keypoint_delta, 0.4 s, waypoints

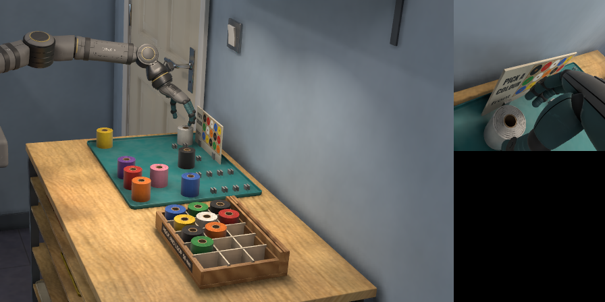R -83 717 2176, 17 97 19, 74 0 -67, 58, tips 12 4 104, 18 74 105, 3 74 105. Base. Camera 803, 2 35 94, 100 -7 0

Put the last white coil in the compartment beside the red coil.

R508530502508499493492500508t500505500i500494500m501495500 B500500500
